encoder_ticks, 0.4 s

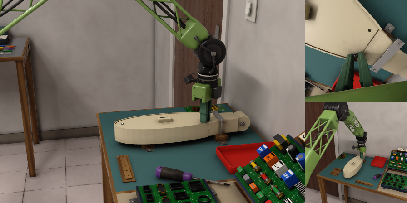R joints 4 50 82 0 48 40, 986 -66 867, 0 0 -100, 70 72 0, 12. Torso joints 594. Base. Camera 585 -1247 1414, 18 92 -36, 98 -19 0
2094,2614,2985,2047,2594,2505,12,594,0,0,2048

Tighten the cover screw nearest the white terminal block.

2094,2610,2997,2049,2584,2504,12,594,0,0,2049
